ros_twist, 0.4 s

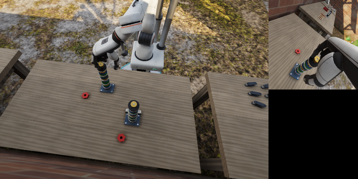R 470 -212 280, 0 0 -100, 5 -100 0, 48, tips 22 17 177, 27 110 178, 8 62 105, -14 57 94, -30 55 84. Base. Camera 921 -25 853, -49 -2 -87, -11 99 4

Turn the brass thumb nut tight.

twist: {linear: {x: -0.073, y: 0.042, z: 0.001}, angular: {x: 0.00, y: 0.00, z: 0.19}}
gripper: {position: 0.053}
thumb: {thumb_x: 0.000, thumb_y: 0.000, thumb_z: 0.000}
index: {index_x: -0.005, index_y: 0.007, index_z: 0.000}
middle: {middle_x: 0.000, middle_y: 0.000, middle_z: 0.000}
ring: {ring_x: 0.000, ring_y: 0.000, ring_z: 0.000}
little: {little_x: 0.000, little_y: 0.000, little_z: 0.000}
cmd_vel: {linear: {x: -0.001, y: -0.001}, angular: {z: -0.004}}
